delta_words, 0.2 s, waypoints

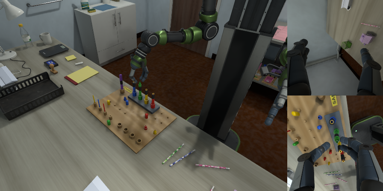R -31 597 840, -1 100 0, 82 0 57, 24, tips 0 -21 145, 12 20 146, -12 19 146. L 366 369 352, -52 51 -69, 31 86 41, 126, tips 0 75 145, 12 -74 147, -12 -74 147. Base. Camera 775, 0 65 76, 100 1 0

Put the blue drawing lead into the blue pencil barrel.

R left 80 up 30 near 30 ccw 5 close 9t500507498i500496499m500495499 L right 0 B500500500
